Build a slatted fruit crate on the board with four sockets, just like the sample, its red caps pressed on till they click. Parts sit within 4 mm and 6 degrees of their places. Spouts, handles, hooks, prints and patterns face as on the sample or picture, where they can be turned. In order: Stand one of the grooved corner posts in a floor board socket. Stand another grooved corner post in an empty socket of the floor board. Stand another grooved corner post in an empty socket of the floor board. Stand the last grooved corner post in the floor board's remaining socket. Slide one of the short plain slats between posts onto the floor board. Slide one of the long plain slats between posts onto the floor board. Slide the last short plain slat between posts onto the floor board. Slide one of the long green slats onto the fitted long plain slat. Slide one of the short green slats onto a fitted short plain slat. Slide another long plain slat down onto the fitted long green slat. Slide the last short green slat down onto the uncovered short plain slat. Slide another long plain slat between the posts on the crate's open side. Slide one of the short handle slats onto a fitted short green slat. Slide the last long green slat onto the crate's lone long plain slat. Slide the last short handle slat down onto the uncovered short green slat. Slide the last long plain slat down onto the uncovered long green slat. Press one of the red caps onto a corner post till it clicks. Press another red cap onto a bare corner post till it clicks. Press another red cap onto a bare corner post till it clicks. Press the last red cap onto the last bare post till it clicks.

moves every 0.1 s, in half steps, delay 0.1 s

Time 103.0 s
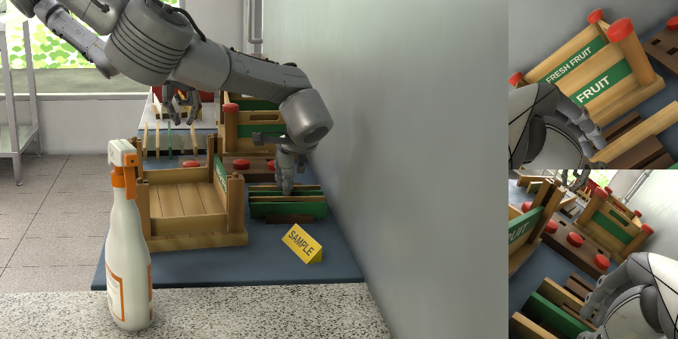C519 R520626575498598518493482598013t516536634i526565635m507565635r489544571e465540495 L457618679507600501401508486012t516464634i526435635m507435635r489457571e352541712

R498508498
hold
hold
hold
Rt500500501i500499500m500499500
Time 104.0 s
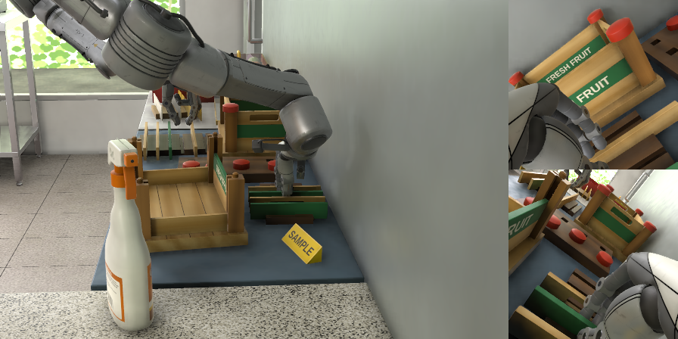C519 R520627575499598519493481598005t517539635i526560636m507561635r489544571e465541495 L457618679507600501401508486012t516464634i526435635m507435635r489457571e353541712

Rt501508497i499498499m500498499
Rt502516494i499495498m499496497r500500497
Rt502519492i498491496m499492496
Rt501517493r500500497
Rt501517494r500500497
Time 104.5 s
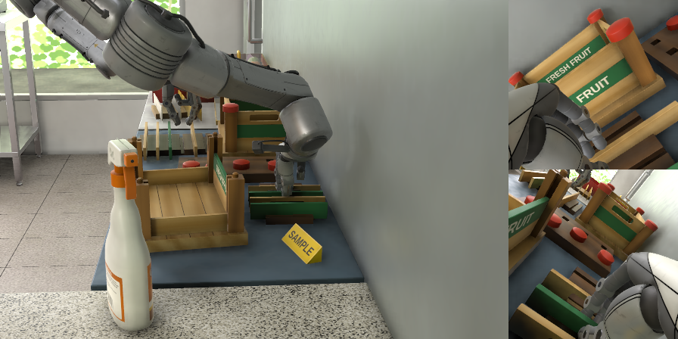C519 R520628574498598518493482598002t517542634i526560635m507560635r489544568e465541495 L457618679507600501401508486012t516464634i526435635m507435635r489457571e352541712

Rt501517494r500500497
R498496500t501517494r500500497
R498486498t501517494r500501497
R498474498t501517494r500501497
R498464498t501517494r500501497
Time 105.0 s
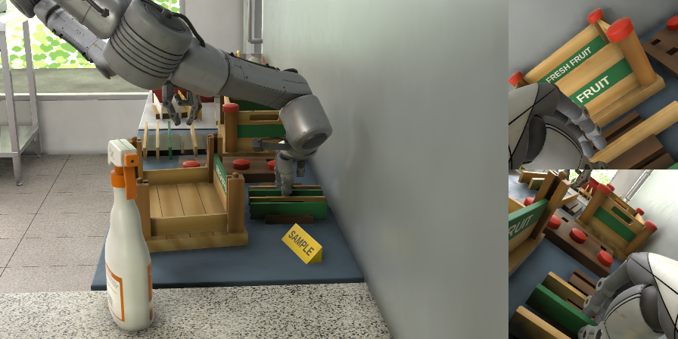C519 R520626574499598518493482598002t517542634i525560635m507560634r489545563e465540494 L457618679507600501401507486012t516464634i526435635m507435635r489457571e352541712

R496458500t501517494r500501498
R490446501t501517494
R479436506t501517494r500501499e511462465
R455430512498498500500t501517494e510456457
R430432518496494500500t500517494e504458456
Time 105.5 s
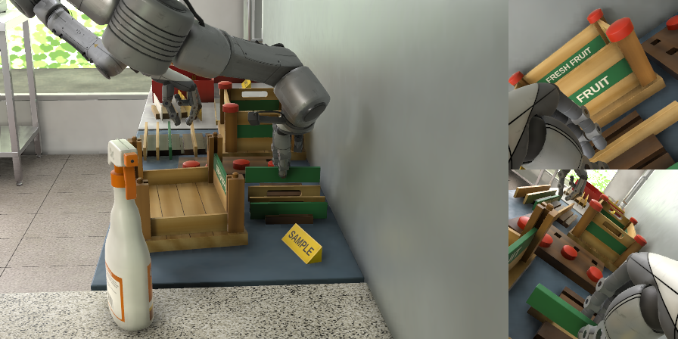C519 R516611576499599517492483598002t517542634i525560635m507560634r489546560e467531484 L457618679507600501401507486012t516464634i526435635m507435635r489457571e352541712

R411444527498492500500t500517494e501468464
R403458530498494500500t500517494e498480474
R401468532498494502500t500517493
R401468532498494502500t500517493
R399470530496492502500t500517494
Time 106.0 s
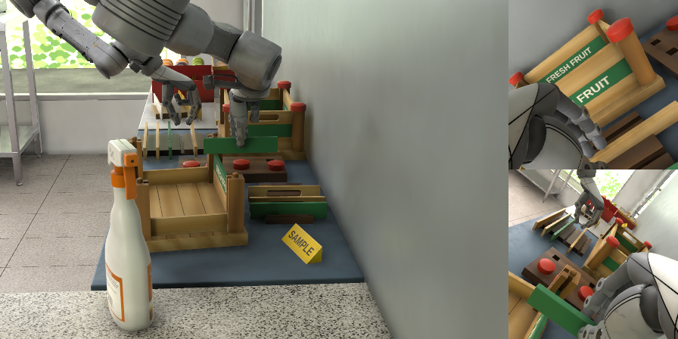C519 R492600584498599514487486598002t517542634i525560635m507560634r489546560e466526476 L457618679507600501401508486012t516464634i526435635m507435635r489457571e352541712

R399470530496492500500t500517494
R399472532498494500500t500517494
R403472530498494500500t500517494
R418476525498494500500t500517494
R436482519498494500500t500517493
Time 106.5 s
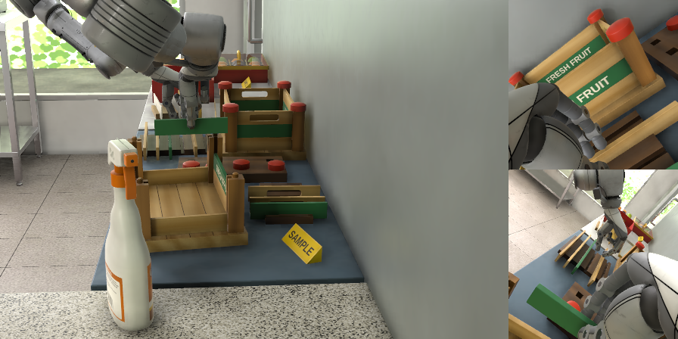C519 R467593591499599510481489598002t517542634i525560635m507560634r489546560e462532477 L457618679507600501401508486012t516464634i526435635m507435635r489457571e352541712

R461500511t499517493
R479514506t499517493
R492514501t499517494
Rt499517494
Rt499517494
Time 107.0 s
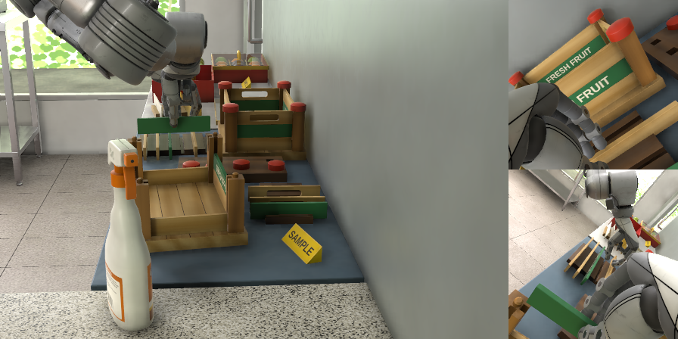C519 R462594593498599510479490597002t517541634i525560635m507560634r489546560e461535478 L457618679507600501401508486012t516464634i526435635m507435635r489457571e353541712

Rt499517494
R498498498500500502500t499517493
R500496498500498506500t499517493
R504496498497494510500t499517493
R504500500497494510500t499517494
R502504500497496508500t498517494
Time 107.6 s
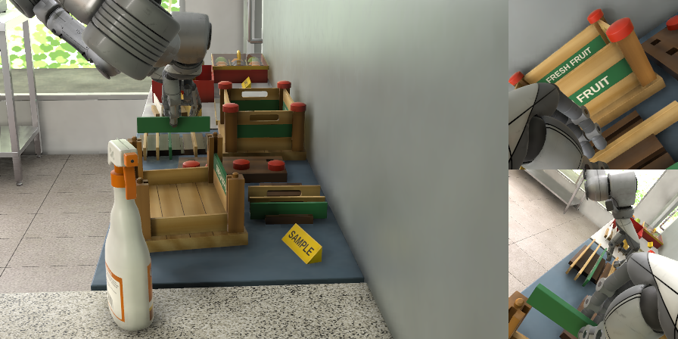C519 R462594593493599509477490597002t517541634i525560635m507560634r489546560e464532480 L457618679507600501401508486012t516464634i526435635m507435635r489457571e353541712

R500510498499498508500t498517494
R500512498500500506500t498517494
R500512500500500500500t498517493
R498510500500500496500t498517493
R496510500501500492500t498517493
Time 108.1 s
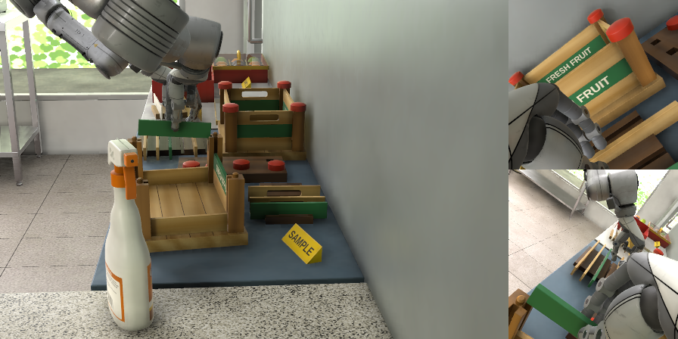C519 R462597594489599508476490597002t517541634i525560635m507560634r489546560e465532481 L457618679507600501401508486012t516464634i526435635m507435635r489457571e352541712

R494508500503500490500t498517494
R494508498503500492500t498517494
R496506496502500494500t498517494
R497506494500500496500t498517493i499492497
R499506494500500496500t498517493
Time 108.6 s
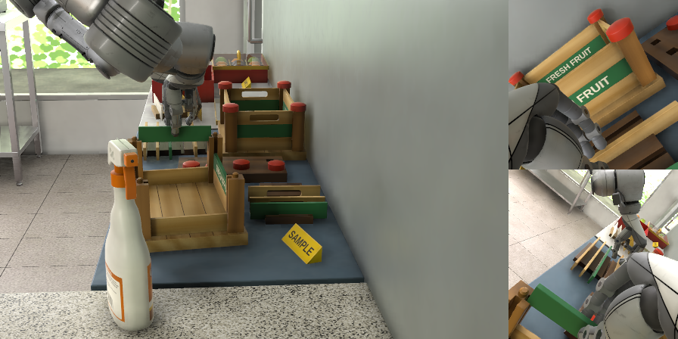C519 R462599594495599509476490597002t517541634i525560635m507560634r489546560e462535480 L457618679507600501401508486012t516464634i526435635m507435635r489457571e352541712

R496506498500500496500t498517493
R496504502502500496500t497517494
R496502502t497517494
Rt497517494
Rt497518493
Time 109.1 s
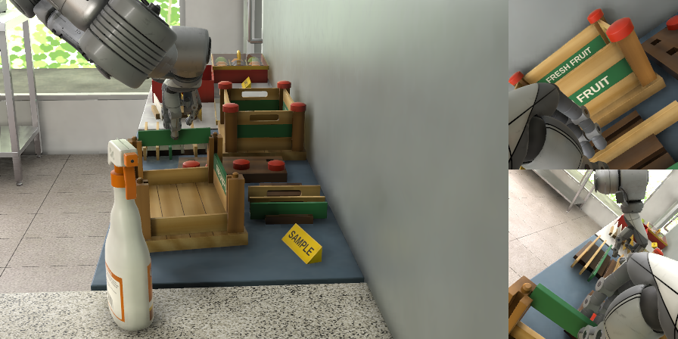C519 R462601593498599510476490596002t517541634i526560635m507559634r489546560e461537480 L457618679507600501401508486012t516464634i526435635m507435635r489457571e353541712

Rt497517493
R498500500t497517493 L502500500
R498512498t497517493 L514504501500502500500
R498526498t497517494 L528508502
R498540498t497517494 L532518503
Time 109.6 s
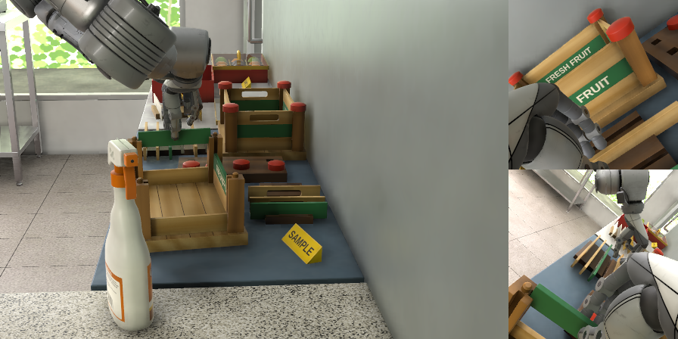C519 R462603593498599510476490596002t517541634i526560635m507559634r489546560e460538480 L459619679507600501401507487012t516464634i526435635m507435635r489457571e355542711

R500546498t497517494 L528528502500500502500
R498542498t497517493 L514534501
R496532498t497517493m500494497 L504532500
R496520496t497517493 L496526498
R498512496500500500500t497513496i498494498m500495498 L496516498
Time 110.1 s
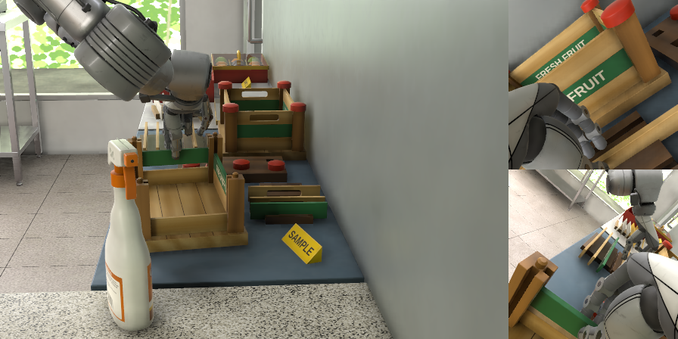C519 R462613593498599510476490596002t517541634i526560635m507559634r489546560e458542481 L464627680506600501401506487012t516464634i526435635m507435635r489457571e359547708

R500506498t499504499i499498500m499498500 L498508498
Rt500499500i501500500m499500500
Ri501501500m500501500
R498498498 Lt500499500i500501500m500502500
Rt500499500i500501500m500501500 Lt501496500i500504500m500505500
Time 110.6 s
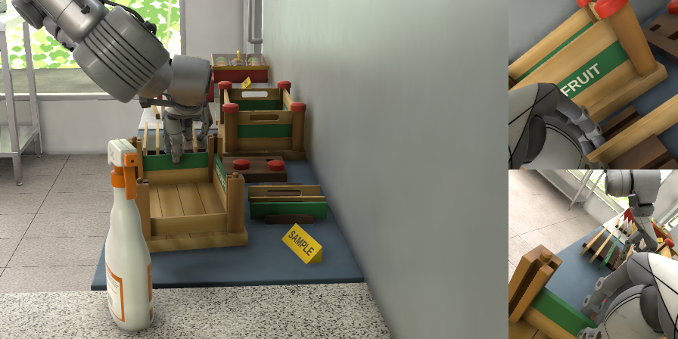C519 R462614593497599510476490596006t517539634i527561635m507561635r489546560e458542482 L464629680506600501401506487012t516463634i526435635m507436635r489457571e359548707

Rt500498500i499502500m500502500 Li500504500m500505500
Ri499502499 Lt501496500i500505500m500505500
Rr500500501 Lt500501500i500505500m500501500
Rt500499500i500502500m500502500r500498505 Li500505500
Rr500497507 Lt501495499i499501500m500503499
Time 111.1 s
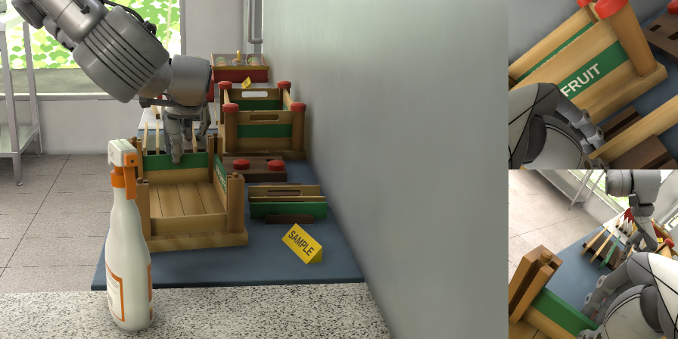C519 R462614593498599510476490596010t516537634i526564635m507563635r489545562e458542482 L464628680506600501401506487005t516462635i526441636m507440636r489457571e359548707

Rr500498507 Lt502486496i498503498m499506497r500499498
Rt500499500r500499506 Lt502480494i498506497m499509496r500500497
Lt502481493i498508496m499509495r500500497
Rr500500502 Lt502482493m499510495r500500497
Lt502482493r500500497
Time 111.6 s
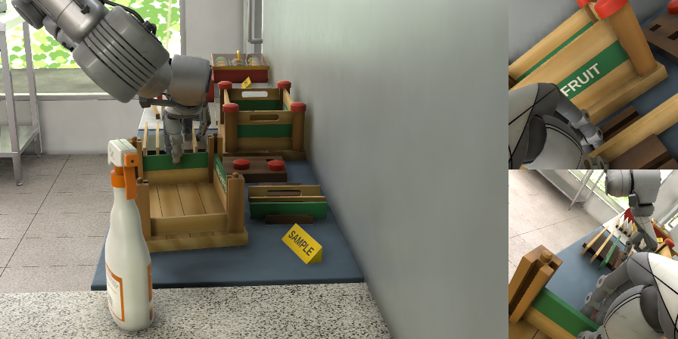C519 R462614593498599510476490596012t516536634i526565635m507565635r489543571e458542482 L463629680506600501401506487002t517459634i525441635m506441635r489457568e359548707

R498494500 Lt501482493i498509497r500500497
R498478500 Lt501482493r500499497
R500462498 L500496498t501482493r500499497
R511448491 L498484498t501482494r500499497
R526444482502502500500 L498472498t501482494i499508497r500499497
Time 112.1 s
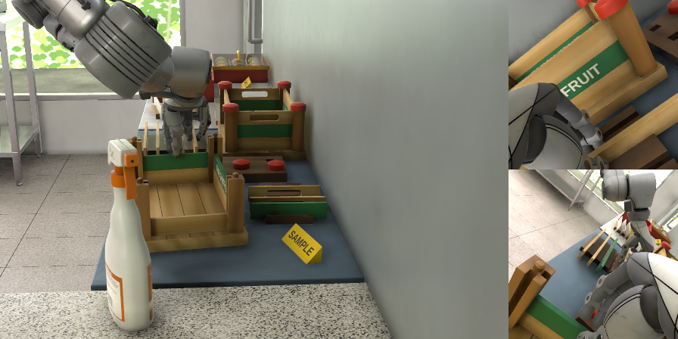C519 R463608593498599510476490596012t516536634i526565635m507565635r489543571e460539480 L463628680506600501401506487002t517459634i525441635m506441635r489455563e359547707

R553460466502504502500 L498464498t501482494e506476519
R576482450502506502500 L500458498t501482493r500499499
R591500443504508500500 L500442496t501482493m500509496r500499499
R593510443504510500500 L501428488t500482493
R593514443502510500500 L502414470t500482493
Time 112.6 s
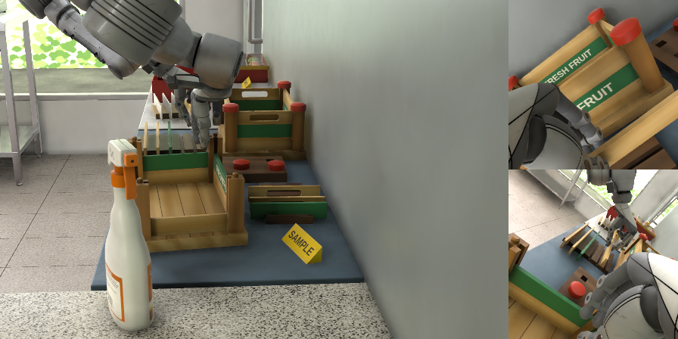C519 R483604581497599513482487597012t516536634i526565635m507565635r489543571e464526473 L464615679507600501401507487002t517459634i526441635m507441635r489454560e359540713

R591516443502508500500 L504412452t500482493
R593516443502508500500 L508428426t500482493e538494499
R591516443502508500500 L512450409500498500500t500482493e552518482
R591516443502508500500 L515472395t500482493
R589518443502508498500 L515484391t500482493
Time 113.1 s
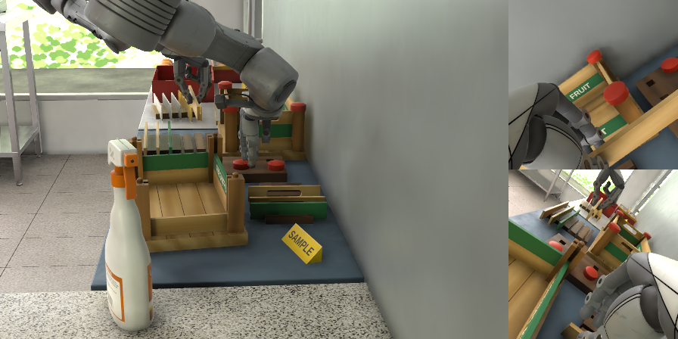C519 R505608568498599515488485598012t516536634i526565635m507565635r489543571e465523473 L466599663507600501401507486002t517459634i526441635m507441635r489454560e366538713

R578524450502508498500 L513490389t500482493
R561530461502506498500 L513492391500498500500t500482493e565550439
R534534479 L513492391t500482493e570544434
R513532491 L513490393t500482493e568542427
R500520498 L513490393t500482493e565540423
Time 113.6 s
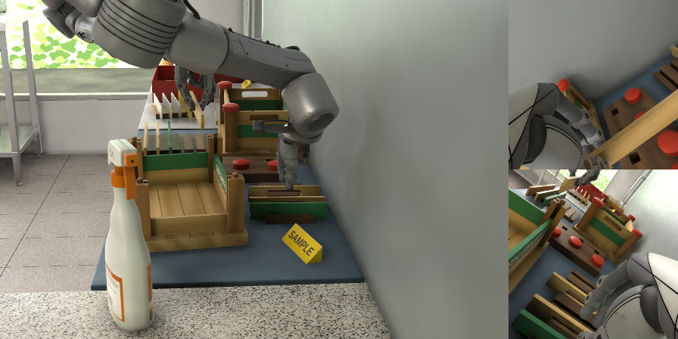C519 R521616558499598517493482598012t516536634i526565635m507565635r489543571e464531479 L471597631507600501401507484002t517459634i526441635m507441635r489454560e385554694

L511492393500498502500t499482494e563536419
L513490393t499482494e563530413
L513490391t499482493e560524411
L513490393t499482493e556518410
L513492393500498500500t499482493e552514408
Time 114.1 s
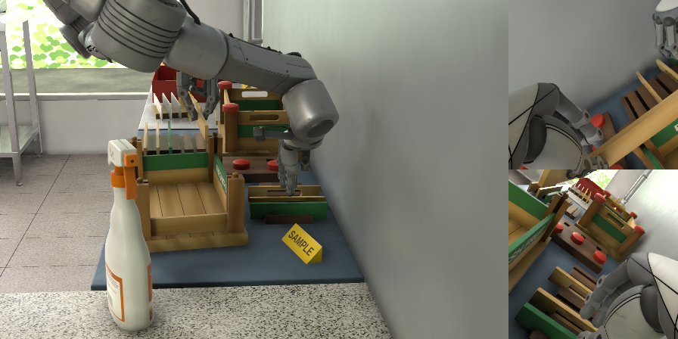C519 R521617558499599517493483598012t516536634i526565635m507565635r489543571e464531479 L474595605506600501402506483002t517459634i526441635m507441635r489454560e397561676

L513490393t499482493e550510406
L513490395498498498500t499482493e546506405
L513490395t499482493e542500405
L510490399t499482493e538494405
L509490410500500500500t499482493e531490416
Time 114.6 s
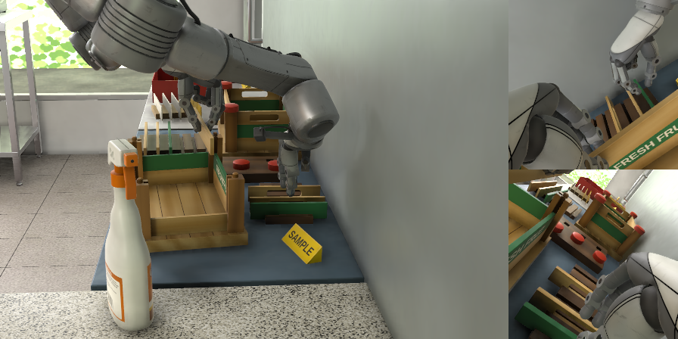C519 R521617558499599517493483598012t516536634i526565635m507565635r489543571e464531479 L479593574506600501402506482002t517459634i526441635m507441635r489454560e412563646

L506496430t499482493e522492434
L503506458t499482494e511496459
L499516482t499482494e501500482
L498512496t499482493e499500494
Lt499482493e500500498
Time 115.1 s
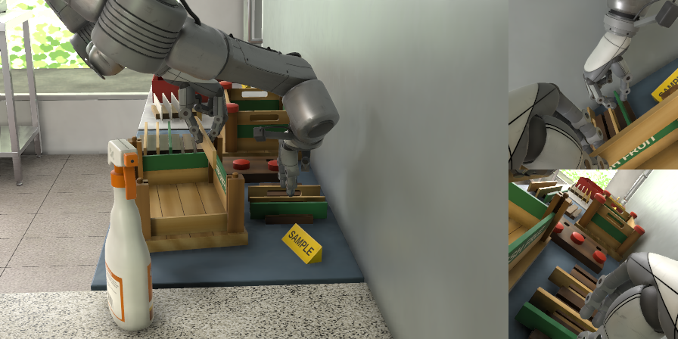C519 R521617558499599517493483598012t516536634i526565635m507565635r489543571e464531479 L480595563506600502402506481002t517459634i526441635m507441635r489454560e414563636

Lt498482493
L498498502498498500500t498482493
Lt498482493
Lt498482493
Lt498482493
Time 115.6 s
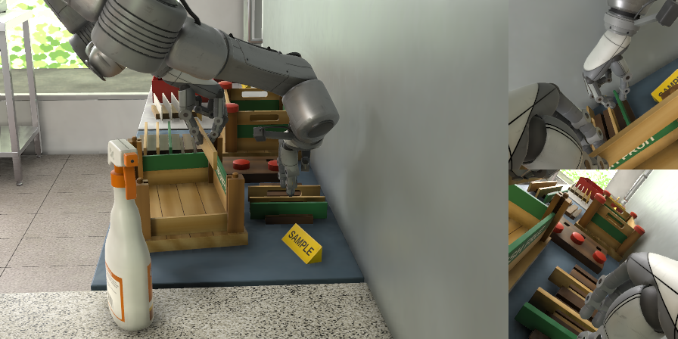C519 R521617558499599517493483598012t516536634i526565635m507565635r489543571e464531479 L480595563506600501402506481002t517459634i526441635m507441635r489454560e414563636

Lt498483494
R498496504 L496498502t498483494
L496498504t498482494
Lt498482494
R496498502 Lt498482493
Lt498482493
Lt498482493
L504498502t498482493
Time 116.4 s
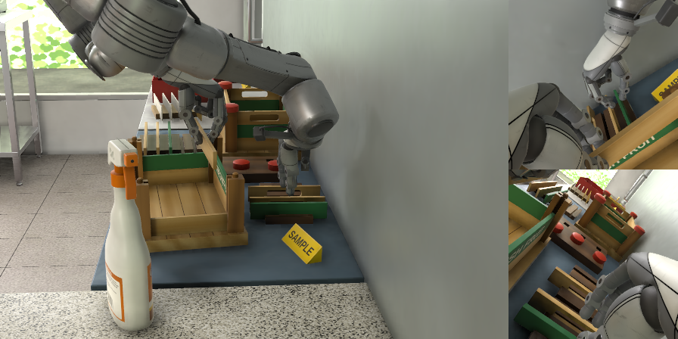C519 R521617558499599517493483598012t516536634i526565635m507565635r489543571e464531479 L480595563506600501402506481002t517459634i526441635m507441635r489454560e413563636

L518496505500502498500t498483493
L529494508498504498500t497483493
L537496509496504500500t497482494
L535500509496504500500t497482494
L525504508t497482494e515488507
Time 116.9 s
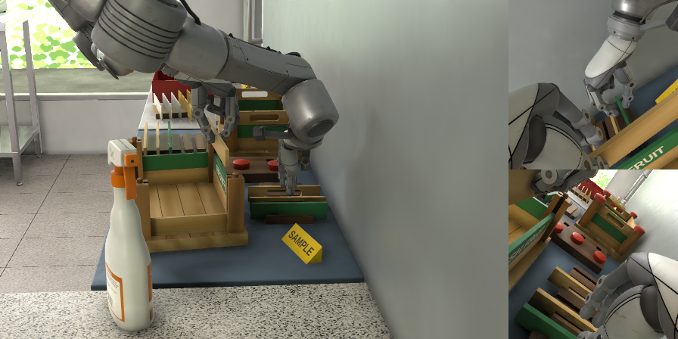C519 R521617558499599517493483598012t516536634i526565635m507565635r489543571e464531479 L487595565506600499402506483002t517460634i526441635m507442635r489454560e416561637

L512508505496502498500t497482493e507492509
L502512502t497482493
L498512504t497482493
L498512506t497482493
L500510506502500500500t497483493
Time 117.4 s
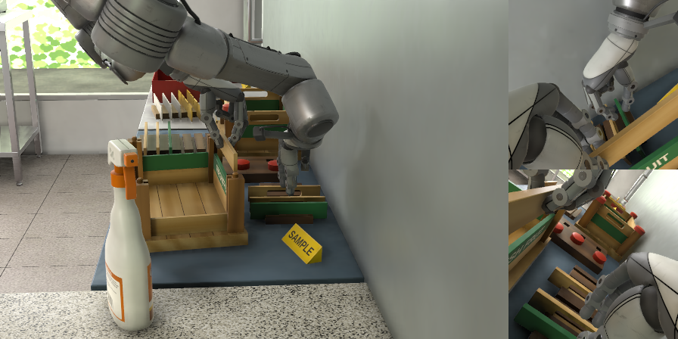C519 R521617558499599517493483598012t516536634i526565635m507565635r489543571e464531479 L490598565507600497401506484002t517459634i526441635m507442635r489454560e416560639

L500508504504500500500t497483494
L498506500506500500500t497483494
L496506500t497482494
L494506500504500500500t497482493
L492506501t497482493
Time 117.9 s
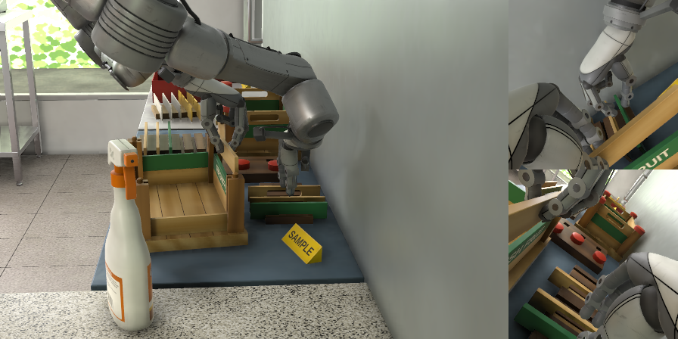C519 R521617558499599517493483598012t516536634i526565635m507565635r489543571e464531479 L490600566506600501401506484002t517460634i526441635m507442636r489454560e416560638

L494504500502500500500t497482493
L500504500502500500500t496483493
L502504500t496483493
Lt496482493
Lt496482493
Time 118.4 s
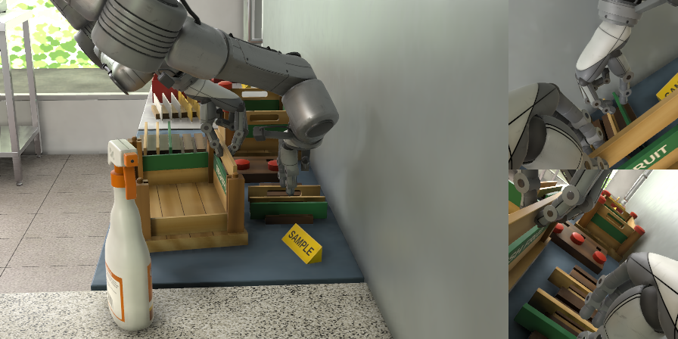C519 R521617558499599517493483598012t516536634i526565635m507565635r489543571e464531479 L490602565506600503401506484002t517460634i526441635m507442635r489454560e416560637

Lt496482493
Lt496482493
R498506502500502502500 L498506502t496482493
R496522504 L496518500502500496500t496482493
R496536504 L496524500t496482493
R496540504 L496520500t496482493
R496534500 L498512502t498491497i499504499m500504498
